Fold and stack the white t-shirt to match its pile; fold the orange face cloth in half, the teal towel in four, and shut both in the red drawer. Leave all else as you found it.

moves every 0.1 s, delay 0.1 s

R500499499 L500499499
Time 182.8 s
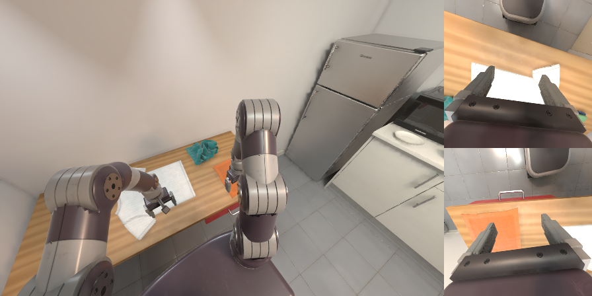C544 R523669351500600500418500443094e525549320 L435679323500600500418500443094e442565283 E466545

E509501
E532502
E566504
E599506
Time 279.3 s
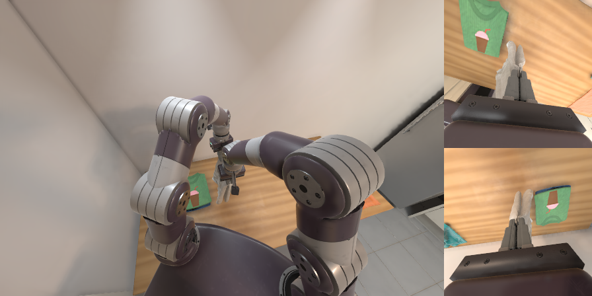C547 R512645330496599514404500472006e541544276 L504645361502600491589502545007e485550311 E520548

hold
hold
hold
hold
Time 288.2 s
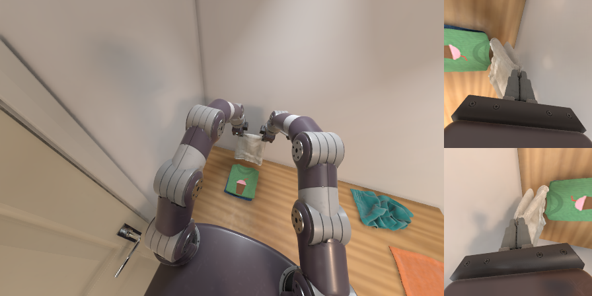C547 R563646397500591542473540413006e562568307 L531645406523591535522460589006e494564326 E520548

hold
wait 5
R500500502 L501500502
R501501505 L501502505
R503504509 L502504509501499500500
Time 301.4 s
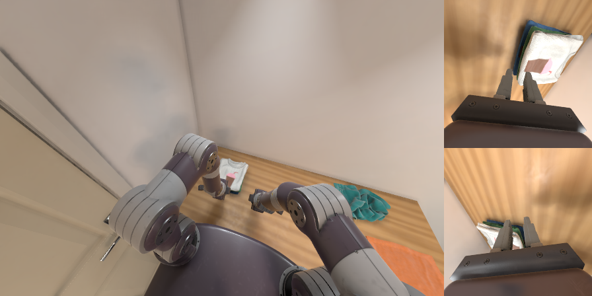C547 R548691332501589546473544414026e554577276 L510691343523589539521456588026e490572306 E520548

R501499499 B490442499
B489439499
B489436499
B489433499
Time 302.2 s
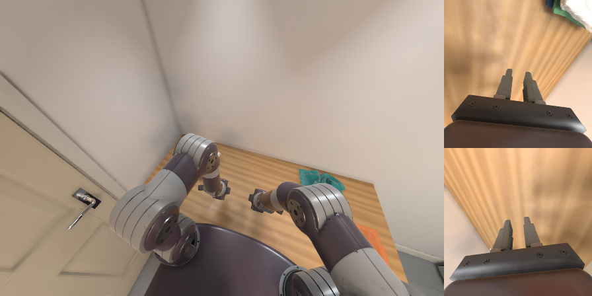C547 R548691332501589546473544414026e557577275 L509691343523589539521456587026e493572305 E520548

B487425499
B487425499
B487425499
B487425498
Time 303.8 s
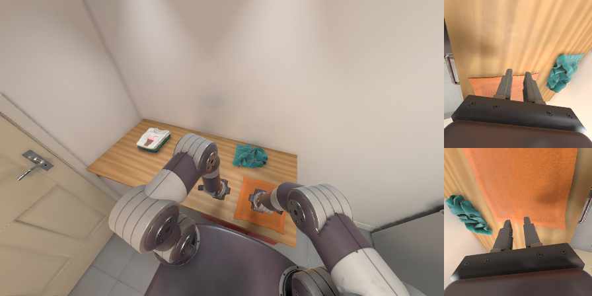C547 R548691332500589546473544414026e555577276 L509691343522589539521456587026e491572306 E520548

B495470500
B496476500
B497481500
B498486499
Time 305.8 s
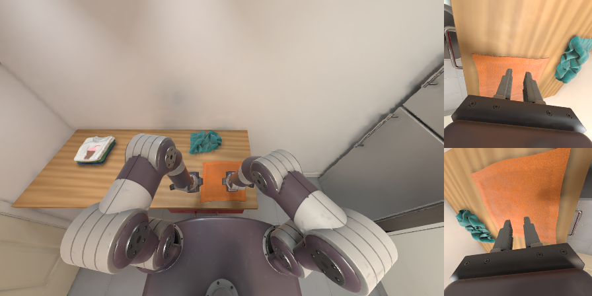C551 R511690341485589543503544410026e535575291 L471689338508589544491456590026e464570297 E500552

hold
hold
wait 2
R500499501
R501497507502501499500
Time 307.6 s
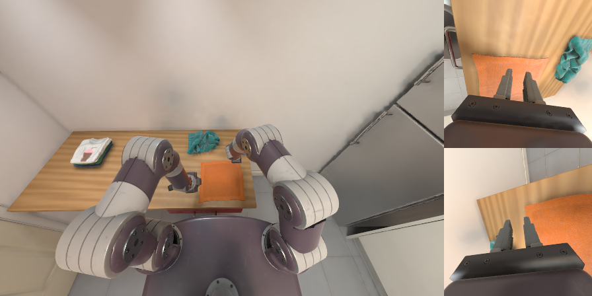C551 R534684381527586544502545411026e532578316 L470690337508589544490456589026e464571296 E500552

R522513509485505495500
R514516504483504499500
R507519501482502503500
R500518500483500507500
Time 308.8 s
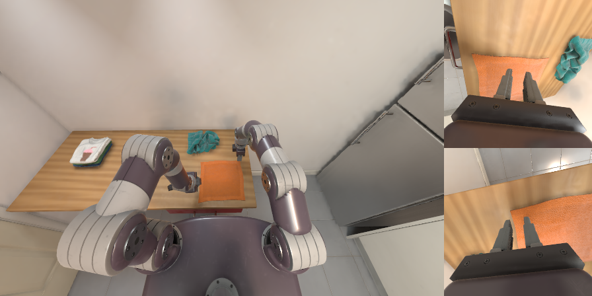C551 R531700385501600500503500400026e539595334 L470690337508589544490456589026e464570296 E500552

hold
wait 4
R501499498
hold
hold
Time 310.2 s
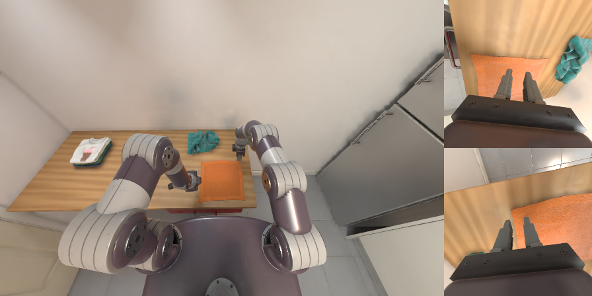C551 R531700385500600500503500400026e540596334 L470690340507590542490458590026e464571300 E500552

Re500503500 L502502530493501502500e503503525
L502503535492501503500
L502504537491501503500
R500498499 L503505538491500502500
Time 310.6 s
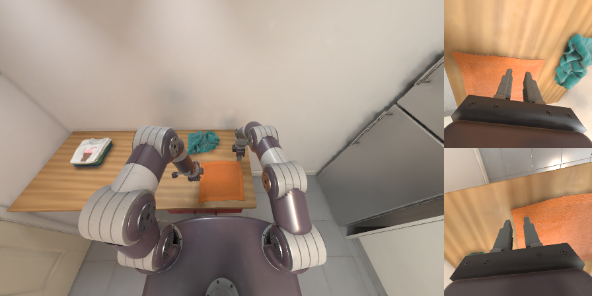C551 R531701385500600500503500400026e540597334 L471692354504595532493468595026e465574310 E500552

L503506538490500502500
L503507537490501502500
L503508533490501502500
L502509528491501502500
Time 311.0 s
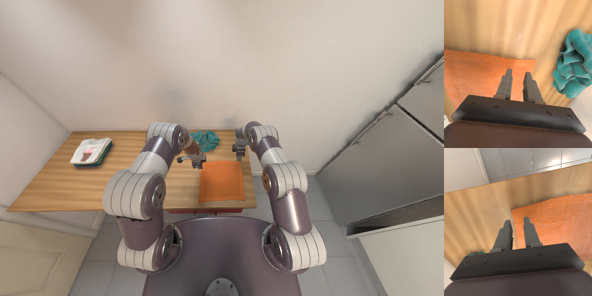C551 R531700385500600500503500400026e540596334 L472695370502599517494483598026e466584321 E500552

L502508523492501501500
L502507518493501501500
L502505513494501501500
L502504509495500500500
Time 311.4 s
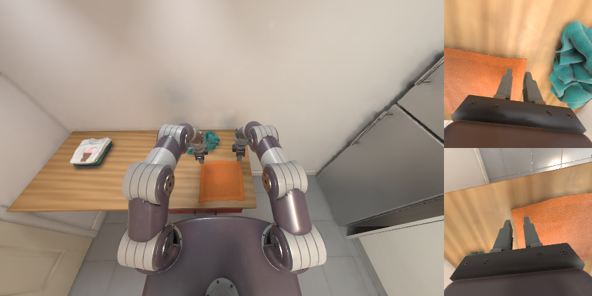C551 R531700385500600500503500400026e540596333 L473699379500600504496496600026e467594328 E500552

L501503505497500500500
L500501502
hold
L500499499500500500500
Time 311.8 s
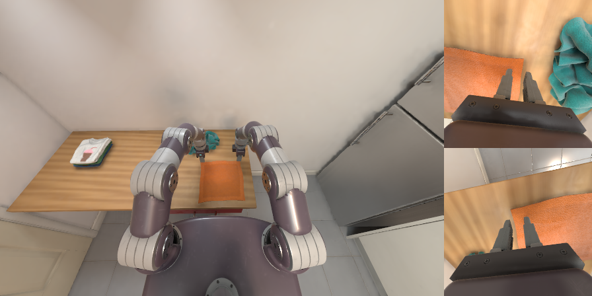C551 R531700385500600500503500400026e540596333 L473700382500600500496500600026e467597329 E500552

L500499499
hold
R500501499500500500503 L500500499500500500503
R499505499 L500505498
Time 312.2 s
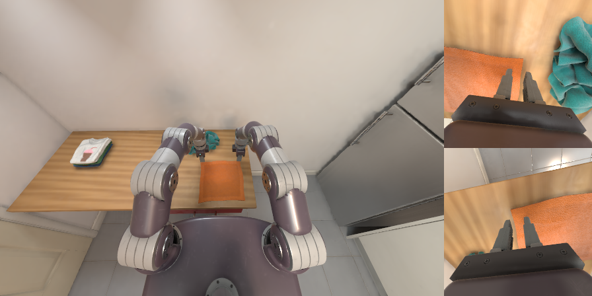C551 R531701385500600500503500400029e540597333 L473701382500600500496500600029e467597330 E500552

R499510499500499500500 L500510498
R499515500 L499516498500499500500
R499519500500499501500 L499519498
R499520500501498501500 L499520497501498500500
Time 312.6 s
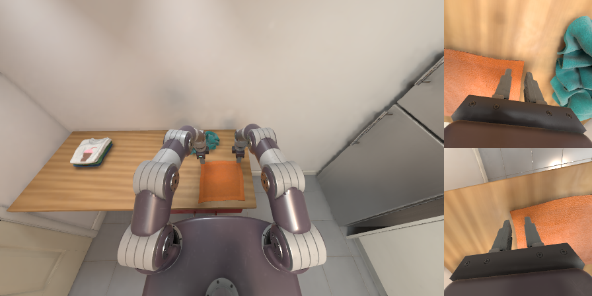C551 R530707385500600499505499400029e539602335 L473707381500600499495501600029e467602331 E500552

R499519499 L499519497
R499515499 L499515497
R499511499500500500500 L500510498
L500505498
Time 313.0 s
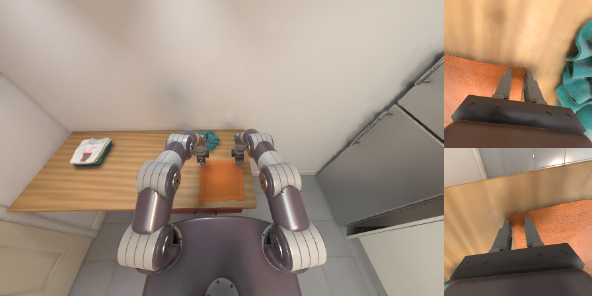C551 R530714385500600500506500400029e539609335 L472714381500600500494500600029e467607331 E500552

R500501499
hold
hold
hold
hold
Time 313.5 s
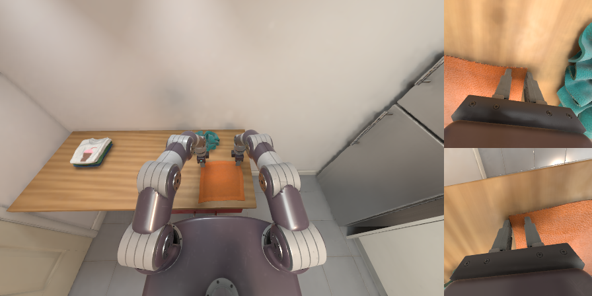C551 R530715385500600500506500400029e539609335 L472714381500600500494500600029e467608331 E500552

L500500499
R500501499 L500501499
R500502499 L500502499
R500503499 L500502499
L500502499
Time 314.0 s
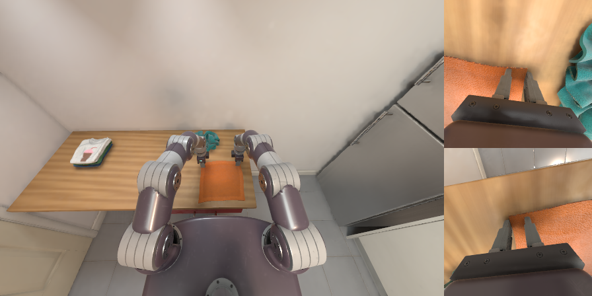C551 R530715385500600500506500400029e539610336 L472715381500600500494500600029e467608332 E500552

L500503499
hold
hold
R500503499 L500502499
R500502499500500500497 L500502499500499500497
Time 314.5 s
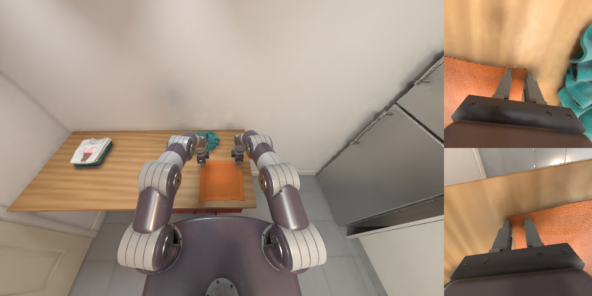C551 R530715386500600500506500400029e539610336 L472715381500600500494500600029e467609332 E500552

R500502498
R500502498500500500496 L500502498500500500496
R500502497
R500502497500500500496 L500502497500500500496
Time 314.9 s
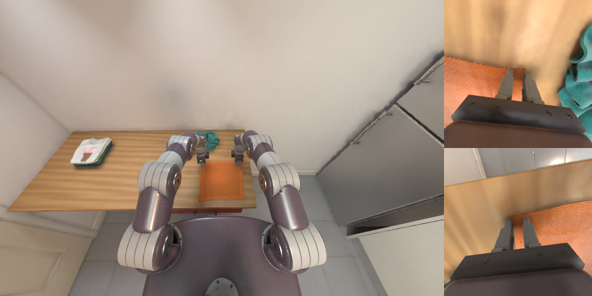C551 R530715385500600500506500400023e539610336 L472715381500600500494500600023e467609332 E500552

R501502496 L500501496
R501502496500500500496 L500502496500500500496
L500502495
R500502496500500500496 L500502495499500500496
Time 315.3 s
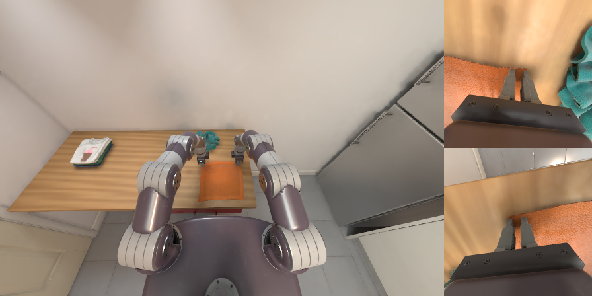C551 R530715385499600500506500400016e539609335 L472715380500600501494499600016e467608331 E500552

R500502495
R500503496500500500494 L500502496500500500494
R501502495499500500494 L500502495500500500494
R501502494 L500503494500500500495
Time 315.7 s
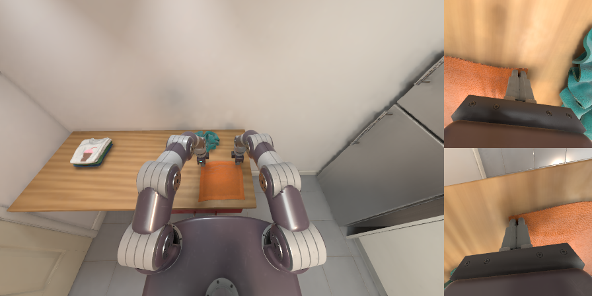C551 R530715384499600500506500400004e539608335 L472715379500600501494499600004e467607331 E500552

R500503495500500500495 L500502495
R500503496 L500502496
hold
hold
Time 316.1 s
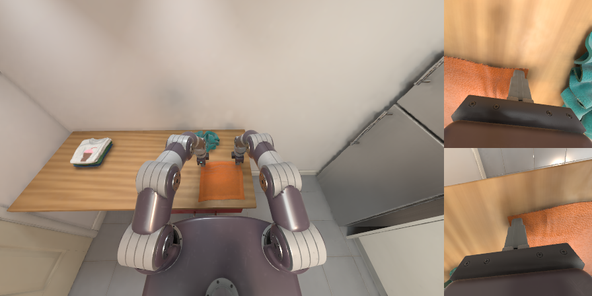C551 R530715383499600501506501400000e539608335 L472715379500600501494499600000e467607331 E500552

R500498497499499499500 L500498497498500500500
R500493497498499499515 L500493497498500501515
R501494496 L500494496
R501496494500500500527 L500496494500500500539
R502498491 L499497491
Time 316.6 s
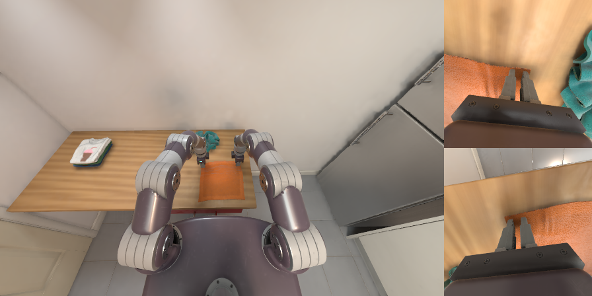C551 R530713382500600499507499400029e539605334 L473714377499600499494501600029e467605330 E500552

R502498489500500500515 L499497490500500500515
R502498490 L499498490
R501499493 L500500493
R501503496 L500503496
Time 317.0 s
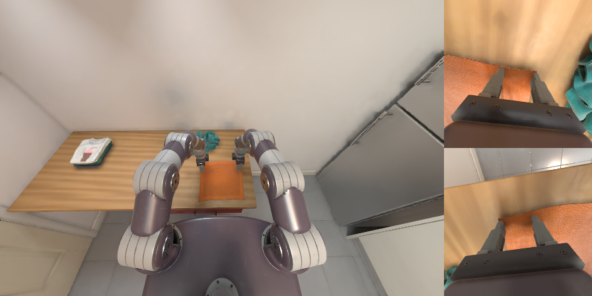C551 R531713378500600499507499400056e539603334 L472713374500600499494501600056e467602329 E500552

R500506498 L500506498
R500505499 L500505499
hold
hold
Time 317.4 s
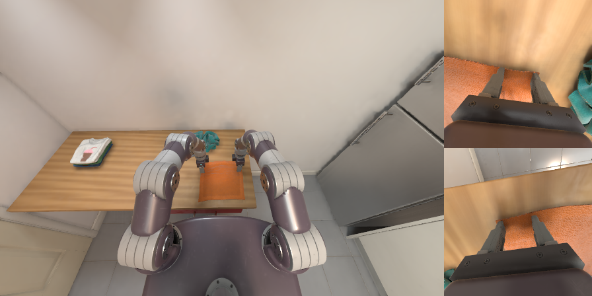C551 R531715378500600499507499400056e539604334 L472715373500600499494501600056e467604330 E500552

hold
R500501499 L500501499
R500502499
L500502499
hold
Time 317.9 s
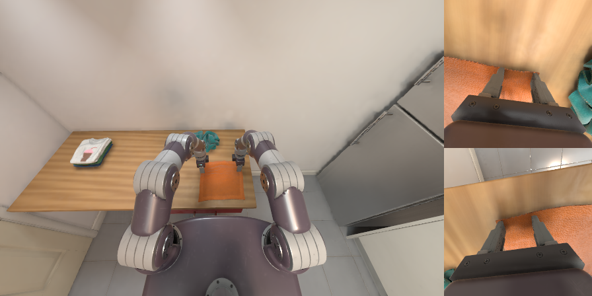C551 R531715378500600499507499400056e539605334 L472715374500600499494501600056e467604330 E500552

R500502499 L500502499
hold
R500503499
R500503499500500500495 L500503499500500500495
R500502498 L500503498
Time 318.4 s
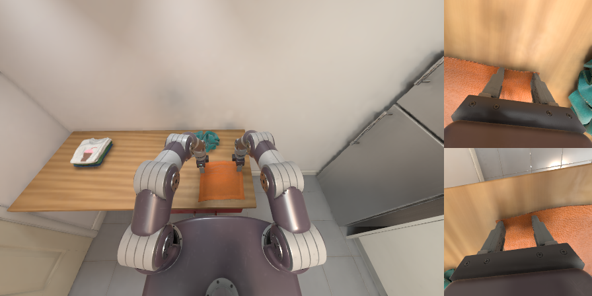C551 R531715379500600500507500400051e539605335 L472715374500600500494500600053e467605330 E500552

R500502497499500500495 L500503497499500500493
R500502496 L500502496
R501503496500500500495 L500503495500500500495
R501503495 L500503495
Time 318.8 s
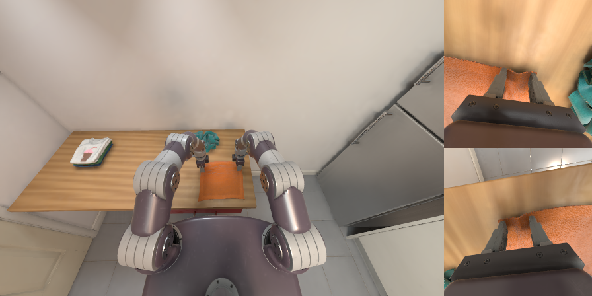C551 R531715378500600500507500400042e539604334 L472715373500600500494500600042e467604330 E500552

R500502495499500500495 L500502495499500500495
R500502495 L500502495
R500503496499500499496 L500503496499500500496
R501503495 L500503495
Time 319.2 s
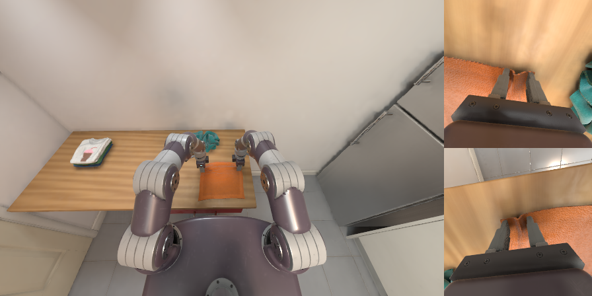C551 R531715377500600499507499400033e539604334 L472715373500600500494500600033e467604330 E500552

R501503495500500500494 L500502495499500500495
R501503495 L500502495
R500503495499500500496 L500503495500500500495
hold
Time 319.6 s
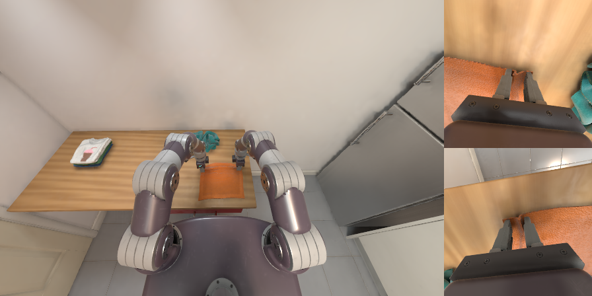C551 R531715376500600500507499400024e539603334 L472715372500600500494500600023e467603329 E500552

R500503495499500500494 L500503495499500500496
R501503495 L500503495
R501503495500500500495 L500503495499500500495
R501503495 L500502495
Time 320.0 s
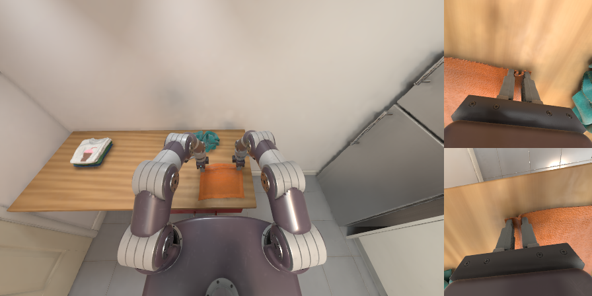C551 R531715376500600500506500400015e539603334 L473715371500600499494501600016e467603329 E500552

R500503495499499500492 L500503495500500500492
R501503494499499500492 L500503494500500500492
R501503494 L500503493499500500494
L500502494499500501494
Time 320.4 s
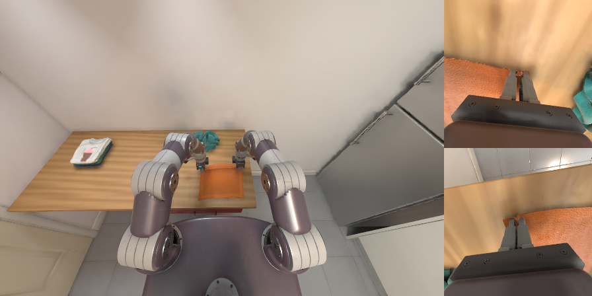C551 R531715375500600500507500400007e539602333 L473715370500600500494500600012e467602329 E500552

L500502496499500501494
L500503497
R500503496
hold
hold
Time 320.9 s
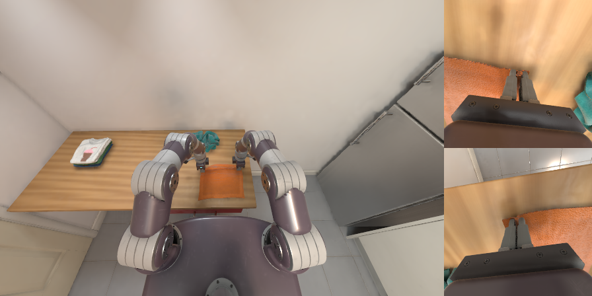C551 R531715374500600500507500400007e539602333 L473715370500600499493501600012e468602329 E500552

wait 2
R500499496501500500500 L500499497501500499500
R500494495503500500500 L500494496503500499500
R500488495505500501500 L500488495506500499500
R500483494507500501500 L500483493507500499500
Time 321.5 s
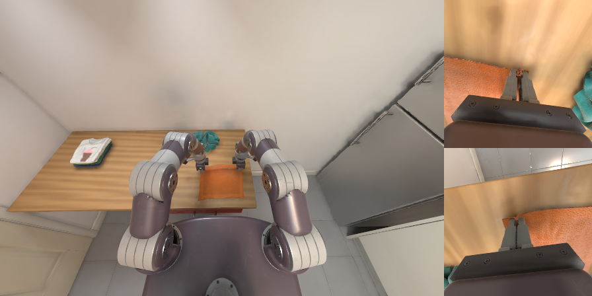C551 R531713372499600504507504400006e539598331 L473713368501600504493496600011e467598326 E500552

R501482491507500501500 L500482491508500499500
R501483488507500502500 L500483489508500499500
R500485486507500502500 L501485487507500499500
R500486485508500501500 L501486485507500499500
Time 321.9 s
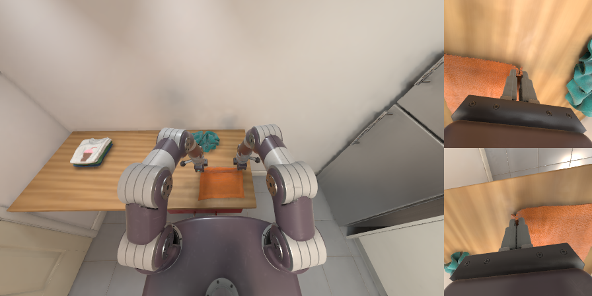C551 R532705368497599516507516402006e540588327 L473705364502599517493484598011e467589321 E500552

R500488483508500501500 L501488483507500499500
R500490481507500502500 L501490482508500499500e499488483
R500492480507500502500e501494494 L501492481508500499500e499493478
R501494479507500501500 L501494480507500499500
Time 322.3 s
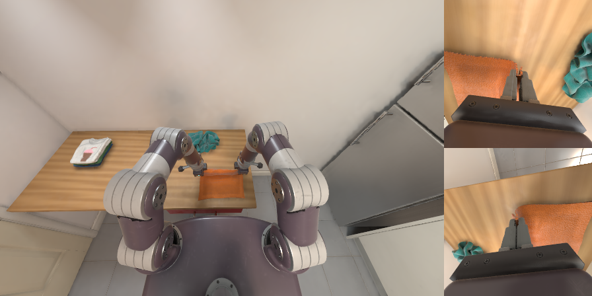C551 R532702360494596527506527404006e540581322 L473702356504596528493473596012e467583314 E500552

R501496479508500501500 L500496479507500499500
R501498479508500501500 L501499480508500499500
R500501480507500502500 L501501481508500499500
R500504481507500502500 L501504481508500499500
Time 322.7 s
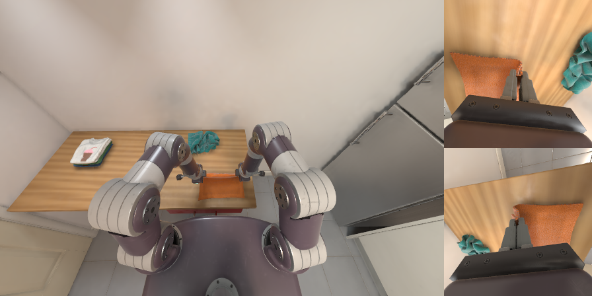C551 R532701353493593536505537407006e540580319 L474701349505593537492463593012e467581308 E500552

R500507482508500502500 L501506482508500499500e504506499
R501508484508501502500 L500508484507500499500e504510502
R501510485507501501500 L500510487507500499500
R501512487507500501500 L501513488508500499500
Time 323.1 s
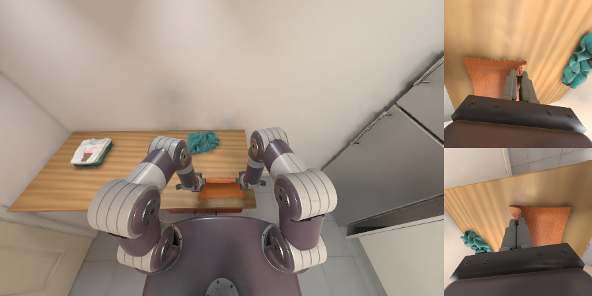C551 R533706346491588547504548412006e538585318 L474706342506587548492452588012e469585308 E500552

R500513490508500502500 L501513490508500499500
R500514492508500502500 L500514492508500499500
R500513495507500501500 L500512495507500499500
R500510497505500501500 L500510497505500499500
